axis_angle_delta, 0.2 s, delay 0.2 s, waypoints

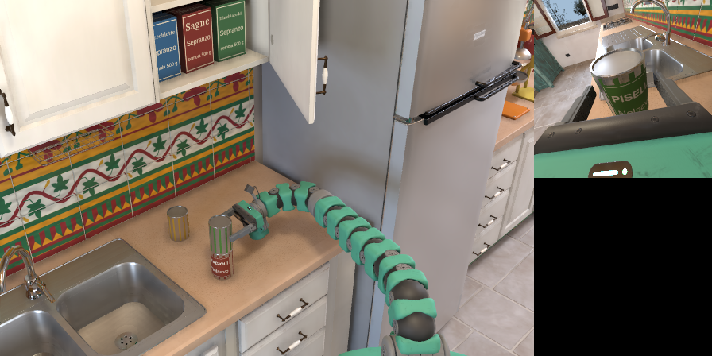R 549 526 176, -61 77 -17, 79 62 0, 95. Camera -1044 330 1377, 85 3 -53, 3 -100 0

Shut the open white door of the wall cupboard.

position: 4.2 -5.9 3.0; rotation: 0.02 -0.97 0.23 0.5
